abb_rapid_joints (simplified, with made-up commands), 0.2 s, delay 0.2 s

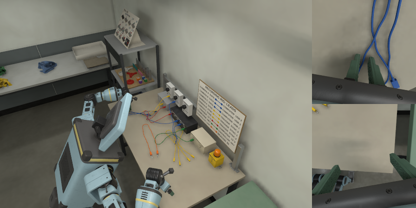R joints 135 92 -77 137 97 -89 31, 385 -372 148, 33 9 -94, 26 -97 0, 110. L joints 119 80 -87 90 92 -86 -37, 484 541 21, 4 -5 -100, -73 -68 0, 18. Torso joints 304. Base. Camera 91 -966 1310, 32 71 -63, 90 -44 -4
T_ROB_R: MoveAbsJ [135.0,91.9,-77.2,136.7,97.2,-89.4,31.1], v10, fine, tool0;
T_ROB_R: g_MoveTo 110.0;
T_ROB_L: MoveAbsJ [119.4,80.0,-86.6,90.0,91.7,-86.4,-37.4], v10, fine, tool0;
T_ROB_L: g_MoveTo 18.5;
Set_torso [303.5];
Set_base [0.0,0.0,0.0];

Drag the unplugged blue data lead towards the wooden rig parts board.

T_ROB_R: MoveAbsJ [135.0,91.8,-77.2,136.7,97.1,-89.5,31.2], v10, fine, tool0;
T_ROB_L: MoveAbsJ [118.3,80.0,-86.9,89.8,91.6,-84.9,-37.4], v30, fine, tool0;
Set_base [0.1,0.0,0.0];
